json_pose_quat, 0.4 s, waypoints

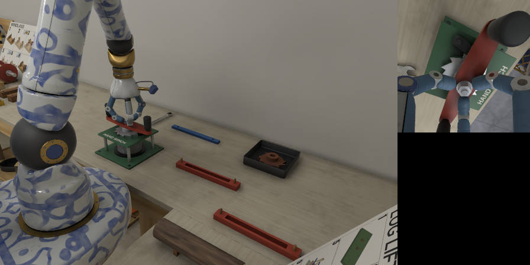R 366 206 106, 1 -2 -100, -99 -10 0, 27, tips 0 -21 132, 18 11 132, -19 11 133. Base. Camera -86 -556 517, 63 63 -46, 71 -70 3
{"arm": {"position": [0.366, 0.206, 0.106], "rotation": [0.006, 0.742, -0.670, 0.009], "gripper": 0.027, "thumb": [0.000, -0.021, 0.132], "index": [0.018, 0.011, 0.132], "middle": [-0.019, 0.011, 0.133]}, "base": [0.000, 0.000, 0.000]}

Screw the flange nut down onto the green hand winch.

{"arm": {"position": [0.365, 0.206, 0.106], "rotation": [0.006, 0.741, -0.671, 0.009], "gripper": 0.016, "thumb": [0.000, -0.015, 0.132], "index": [0.014, 0.009, 0.132], "middle": [-0.014, 0.008, 0.132]}}
